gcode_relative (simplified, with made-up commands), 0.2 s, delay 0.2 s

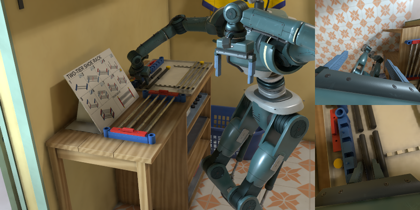R 348 -610 27, -32 -38 -87, -76 65 0, 28. L 300 279 352, -1 0 -100, 48 -88 0, 110. Base. Camera 898 1272 784, -28 -86 -42, -94 34 -5

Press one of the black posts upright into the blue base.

T1 G91 G1 X0.1 Y0.1 Z-0.4 A0.0 B0.0 C0.0 S8.7
